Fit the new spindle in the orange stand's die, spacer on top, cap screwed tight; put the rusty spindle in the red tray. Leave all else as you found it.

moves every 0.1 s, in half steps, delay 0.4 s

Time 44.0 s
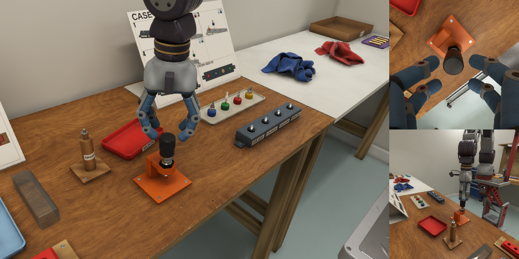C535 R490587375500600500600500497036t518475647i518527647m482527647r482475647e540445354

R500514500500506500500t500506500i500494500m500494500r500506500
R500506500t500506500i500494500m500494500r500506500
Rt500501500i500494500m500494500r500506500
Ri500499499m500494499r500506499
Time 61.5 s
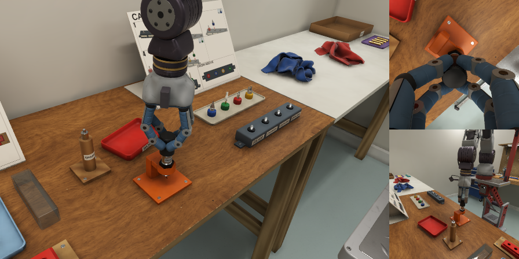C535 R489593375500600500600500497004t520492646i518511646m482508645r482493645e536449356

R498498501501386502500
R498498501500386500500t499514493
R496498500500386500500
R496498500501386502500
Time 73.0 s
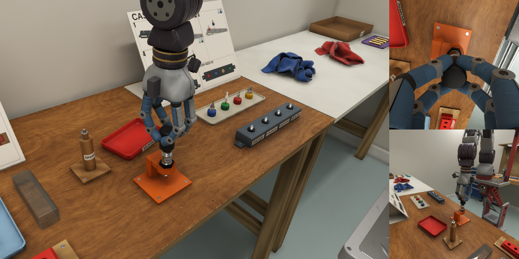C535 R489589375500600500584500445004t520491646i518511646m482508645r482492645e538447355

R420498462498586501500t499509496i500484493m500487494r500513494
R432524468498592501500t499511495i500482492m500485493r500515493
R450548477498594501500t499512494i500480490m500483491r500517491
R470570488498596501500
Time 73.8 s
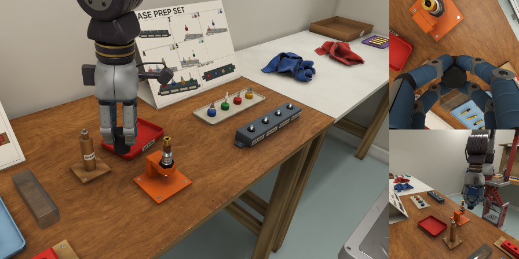C535 R468587365500600500503500400003t520492645i518510646m482508645r482492645e530452348

R495576498501574502500
R495558498500550500500
R497542499500528500500
R500524500t498510495i500484492m500486493r500514493
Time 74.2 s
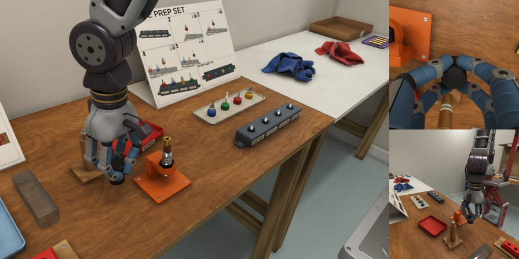C535 R465606364500600500437500422003t520492645i518510646m482508645r482492645e520464350

R500512500t498507497i500487494m500489495r500511495
R500506500
Rt499508496i500486494m500488494r500512495
Rt499510495i500484493m500486493r500514493
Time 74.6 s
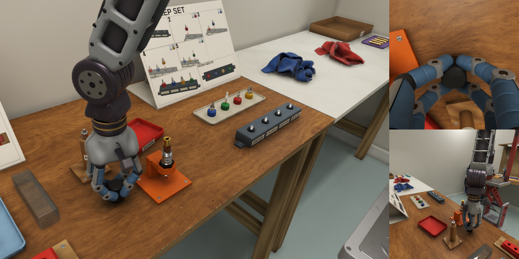C535 R465618364501600500416501446003t520492645i518510646m482508645r482492645e514474351

Rt499511495i500482492m500484492r500516492
Rt499512494i500481491m500483491r500517491
Rt499506497i500488494m500490495r500510495
Rt499495500i500501499m500503499r500497500
R500502500t499487501i500510501m500513501r500487502
Rt499486502i500512502m500514502r500486502
Rt499488502i500512502m500514502r500486502
Rt500496501i500506501m500506501r500494501
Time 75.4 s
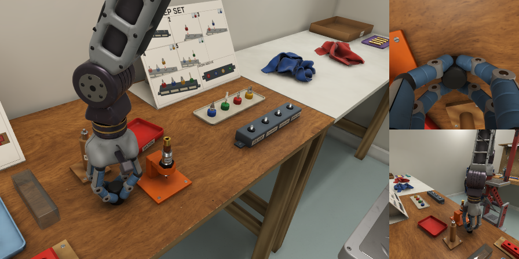C535 R465619364500600500416500446003t520492645i518511645m482508645r482492645e513475351

Ri500501500m500501500
Rt500502500r500501500
hold
hold
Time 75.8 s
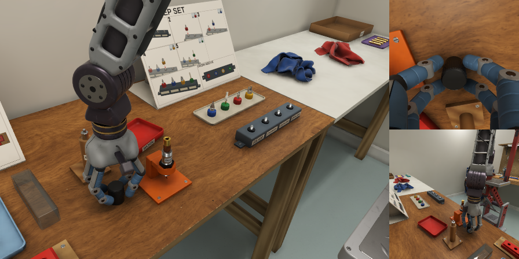C535 R465619364500600500416500446027t519478647i518521647m482521647r482479647e513475351

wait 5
R500492500t500501500i500499500m500499500r500501500
R500480500498502501500
R502462499499506503500
R503450501502514504500r500501500
R504442500502532508500
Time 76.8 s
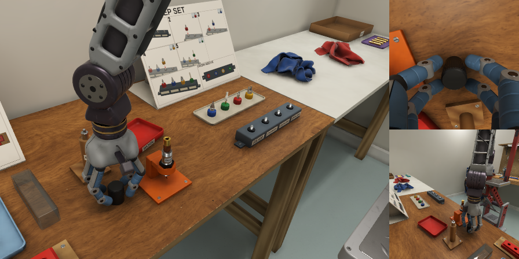C535 R465619364500600500416500446028t519478647i518522647m482522647r482478647e513475351

R505442502500552513500
R508444503500566518500
R509444505497572521500
R510444502495576522500
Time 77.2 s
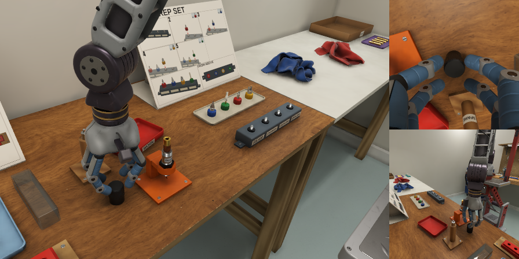C535 R465610364498600501412498453026t519479647i518521647m482521647r482479647e516469350

R510444502491576524500
R508444503490574525500
R509444505488574526500
R512450503483574526500
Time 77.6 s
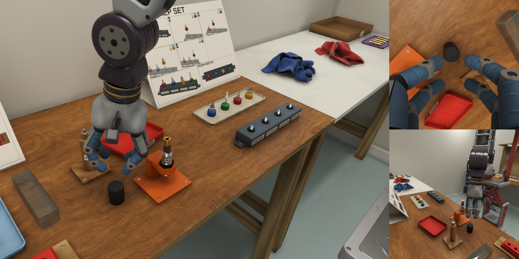C535 R466598365485599504401485500026t519479647i518521647m482521647r482479647e525458349

R519456507481572526500
R527470514480572527500
R535484519478572528500
R542496524477570526500
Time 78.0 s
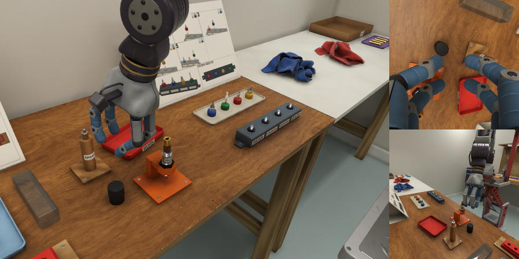C535 R467586365470595509420470552026t519479647i518521647m482521647r482479647e535447346

R545500525475568527500
R547506524472568531500
R547510524472568531500
R542514522473562528500
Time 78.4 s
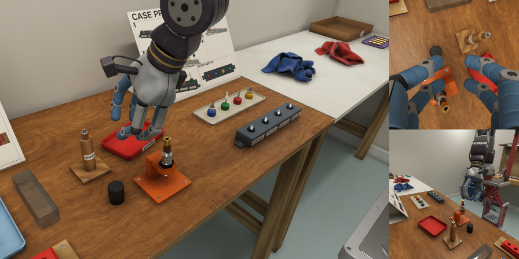C535 R473580369458589514465470589026t519479647i518521647m482521647r482479647e543441346

R535516519477552526500
R524516513484534518500
R512512507491518509500
R504506503497508504500
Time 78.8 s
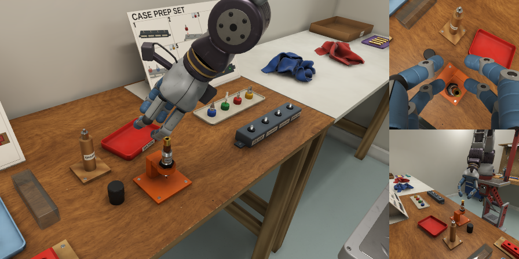C535 R483581374448583521517487598026t519479647i518521647m482521647r482479647e546440349

hold
hold
R500508500
R500514500
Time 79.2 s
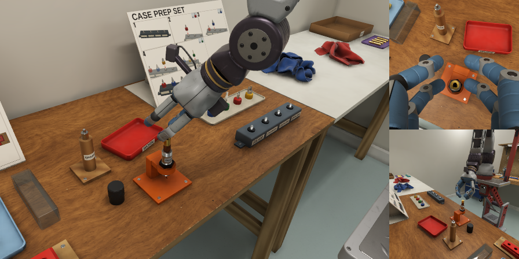C535 R487584377443579524539500592026t519479647i518521647m482521647r482479647e544442352

R500522500
R499524498t500503500i500498500m500498500r500502500
R499522498t500506500i500495500m500495500r500505500
R500514500t500506500i500495500m500495500r500505500
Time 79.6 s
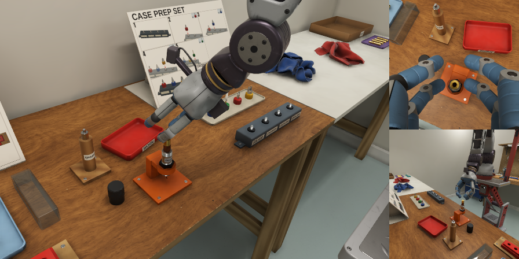C535 R487585377443579525540500592026t519479647i518521647m482521647r482479647e543443353

R500508500t500506500i500494500m500495500r500505500
Rt500506500i500494500m500495500r500506500
Rt500506500i500494500m500495500r500506500
Rt500506500i500494500m500495500r500506500
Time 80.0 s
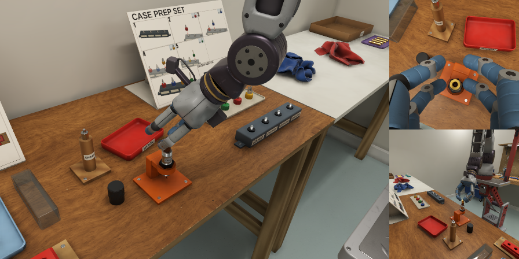C535 R487589376443579525540500592020t519483647i518519647m482519647r482482647e539446354

Rt500506500i500494500m500499500r500501500
Ri500494499m500500499r500500499
Ri500494500
Rt500503498i500495498m500492497r500509497
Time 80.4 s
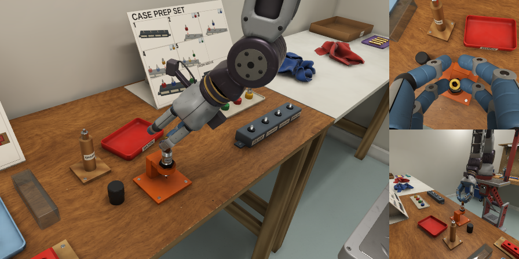C535 R487590376443579525540500592006t519490647i518512647m482515647r482487647e538447355

hold
Rt500504498i500496497m500492498
hold
hold
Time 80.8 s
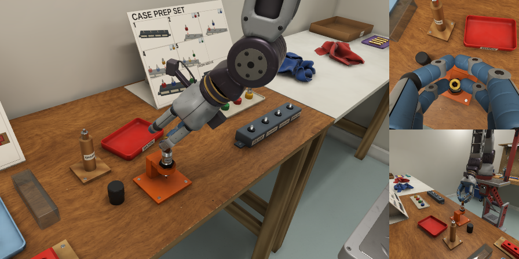C535 R487590376443579525540500592000t519494648i518508647m482515647r482486647e538447355

hold
hold
R500494500
R501486502
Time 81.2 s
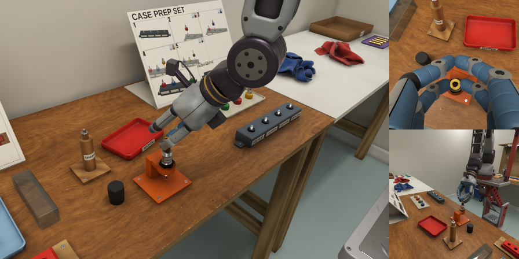C535 R487590376443579525540500592000t519495647i518508646m482514647r482488647e538447355

R507476506
R513472514500504500500t500502498i500496498
R529472533500510500500
R545480554500516500500
R558496568500520500500
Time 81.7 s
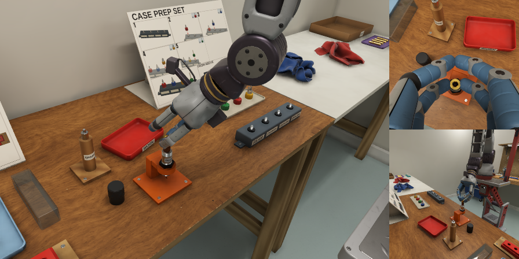C535 R487589376443579525540500592000t519495647i518508646m482514647r482488647e539446354

R559514569500522500500
R546546556500518500500
R530574537500512500500
R517598523500508500500
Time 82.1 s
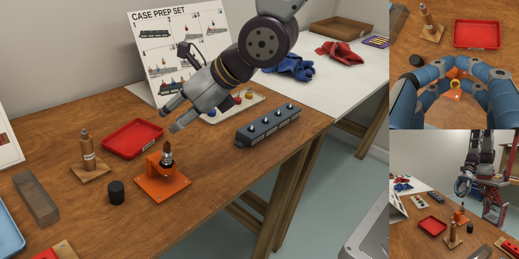C535 R493583383445578528546500589000t519495646i518507646m482514647r482488647e546441356

R511606515
R507604510502504499500
R508592507
R504570505
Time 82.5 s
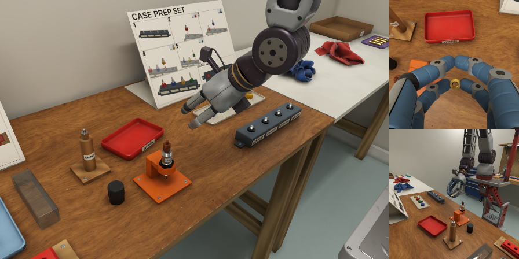C535 R503592395449579535556500583000t519495646i518507646m482514647r482488647e544448368

R502548504
R500526500i500497498
R500514500
Rt500502499i500497499
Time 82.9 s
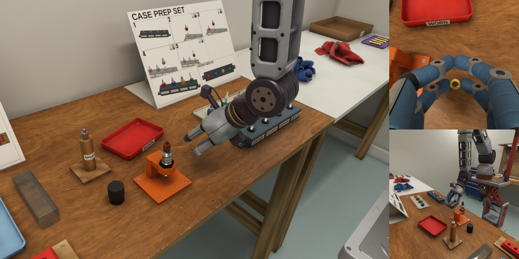C535 R505613398450578537559500581000t519495646i518507646m482514647r482488647e530469379

hold
hold
Rt500500499i500498499m500494498r500506498
R500502500t500494500i500505500m500499499r500500499
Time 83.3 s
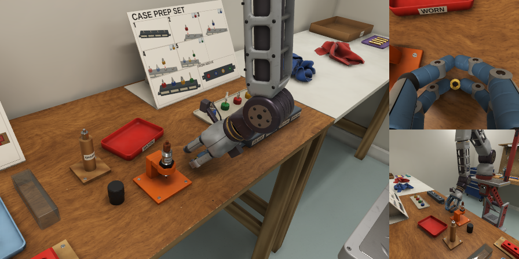C535 R505620398450578537559500581000t519495646i518508646m482514647r482488647e527477382

Rt500487501i500512501m500505500r500493500
Rt500485501i500514501m500506500r500491500
Rm500507500r500491500
Rt500496500i500505500m500507500r500492500
Ri500501500m500506500r500493500
hold
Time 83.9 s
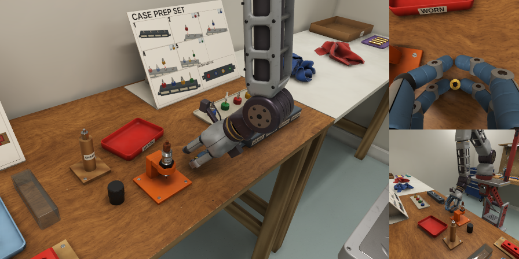C535 R505620398450578537559500581006t519489646i518511646m482515647r482487646e527477382

Rm500503501r500496501
hold
R500498500t500498500i500502500m500504501r500496501
R500492500499500498500
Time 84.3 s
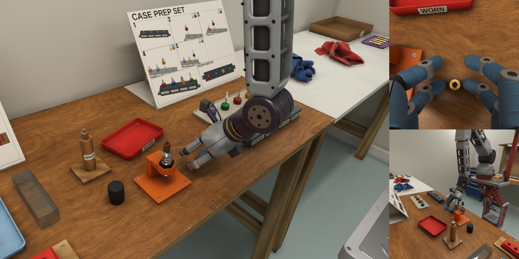C535 R505620398450578537559500581026t519479647i518521647m482521646r482479646e527477382

R500482500498498496500m500502500r500499500
R499464498499492487500m500499500r500502500
R497452499498482477500m500498500r500503500
R495446498494470463500m500498500
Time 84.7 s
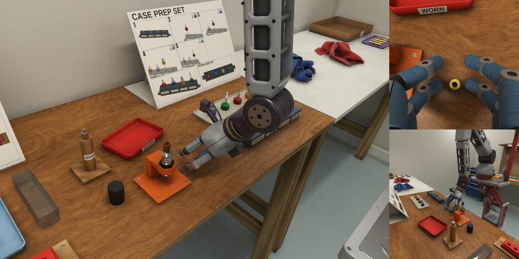C535 R505620398450579537559500581027t519478647i518522647m482524647r482475647e527476382

R493446499489462454500
R492444497486456451500
R492444497483454450500
R492444497482452453500
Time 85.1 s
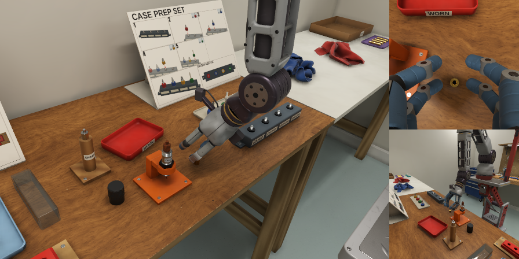C535 R505612398457585531551494586030t519477647i518523647m482524647r482476647e532466378

R490446498478452457500
R491448495473452462500
R491452495472450469500
R490462487470450488500
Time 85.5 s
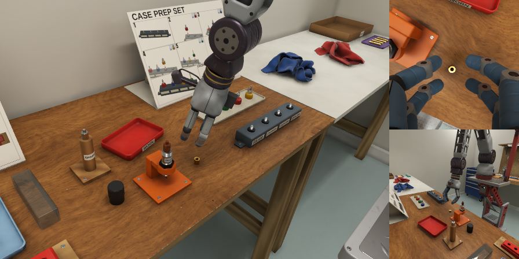C535 R504601397483598512518491598030t519477647i518523647m482524647r482477647e542451371

R485476483470452507500
R482488475471454527500
R479498470471454538500
R481502469472454544500
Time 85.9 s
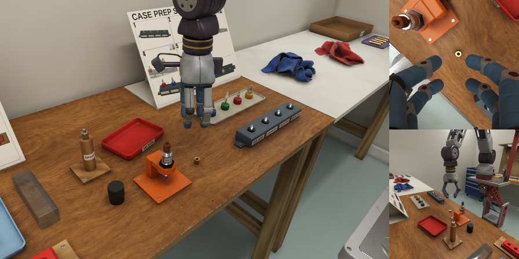C535 R503590395506599492481509598030t519477647i518523647m482524647r482477647e543449369

R479506470473456546500
R480514472476458547500
R480522472476460549500
R482528475479464545500
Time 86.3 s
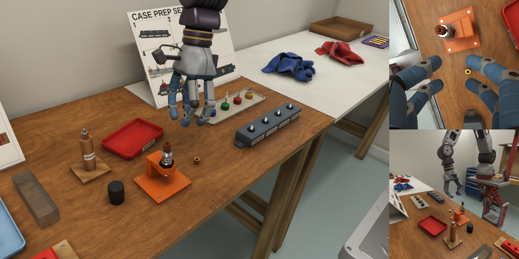C535 R498588389493595471446521582030t519477647i518523647m482524647r482477647e545450372

R484532481483470539500
R490534487489480527500
R495534494494490516500
R498526496
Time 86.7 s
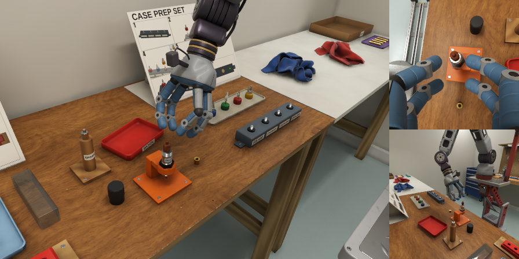C535 R494591382474582449420511559030t519477647i518523647m482524647r482477647e545455380

R500518500
hold
R500504500
hold
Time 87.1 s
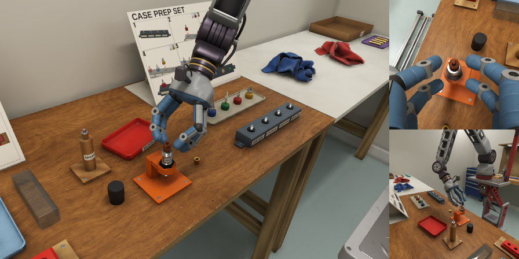C535 R491597379467573440412500548030t519477647i518523647m482524647r482477647e541465388

hold
R500502500
R498504501t500502500i500498500m500498500r500502500
R499504503t500505500i500495500m500494500r500505500
R499504503r500505500
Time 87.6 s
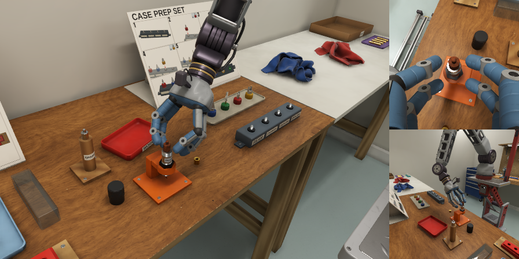C535 R491599379467573440412500548030t519477647i518523647m482524647r482477647e540467389

Rt500505500i500495500m500494500r500505500
Rt500505500i500495500m500494500r500505500
Rt500505500i500495500m500494500r500505500
Rt500505500i500495500m500494500r500505500
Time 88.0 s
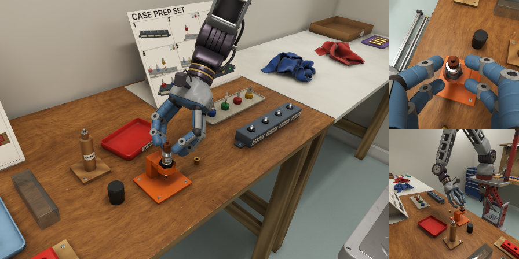C535 R491600379467573440412500548024t519480647i518520647m482521647r482479647e540467389

Rt500499500i500495500m500494500r500505500
Rt500499500i500498500m500494500r500505500
Ri500500499m500494500r500506500
Rm500494500r500506500
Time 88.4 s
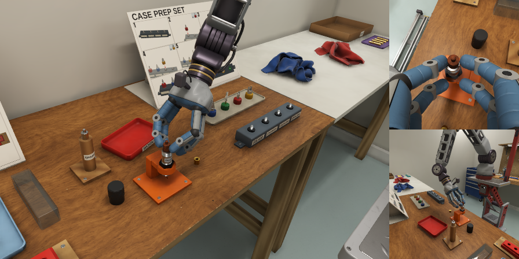C535 R491600379467573440412500548014t519485647i518515647m482514647r482485647e540467389

Rr500506500
Rt500505498i500493498m500494497r500506497
Rt500513495i500482493m500484491r500516491
Rt500519491i500473487m500474484r500525485
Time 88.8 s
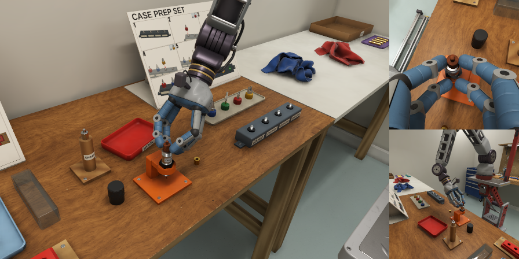C535 R491600379467573440412500548013t519484647i518514647m482507647r482491647e540467389

Rt500520491i500473486m500473483r500526484
R502494499m500474484
R502484499r500525485
R500468500
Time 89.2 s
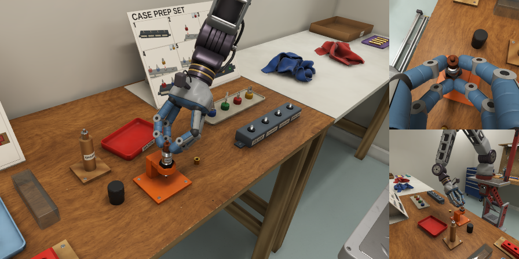C535 R491600379467573440412500548010t519486646i518512646m482505646r482494646e540467389

R500452500
R502436499
R502426499500498500500
R498424501502498499500
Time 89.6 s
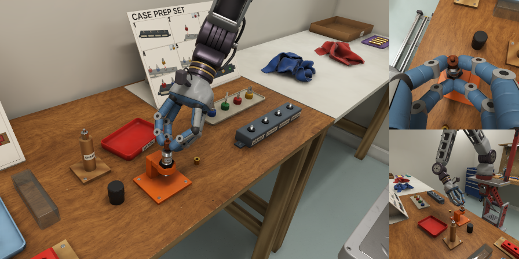C535 R491598379467573440412500548009t519487646i518511646m482504646r482494646e541466389

R495430504505498497500
R486452513514498493500
R474478525526496490500
R463502535539492484500
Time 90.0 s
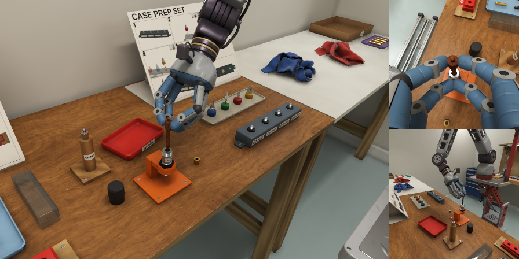C535 R492584379468573440412500547009t519487646i518511646m482504646r482494646e546457384

R456516543546490481500
R452524544549490477500
R452528544550488474500
R455534541551488476500
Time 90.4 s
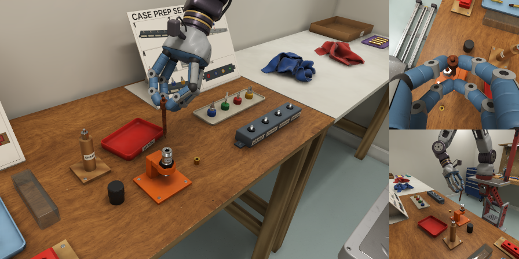C535 R488576384474583451411498545009t519487646i518511646m482504646r482494646e549449376

R458542537552488478500
R463548535553486482500
R464552532558486486500
R466554531559486490500
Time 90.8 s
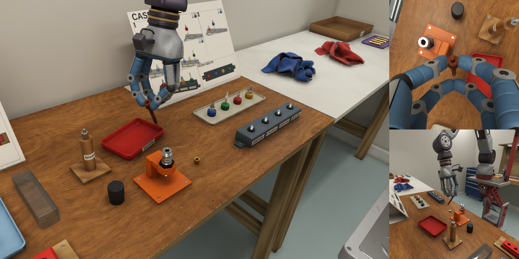C535 R479582394492598482407499536008t519487646i518511646m482504646r482494646e541451370

R466554527558486488500
R467556529558488486500
R469556528556488487500
R474556525548490489500
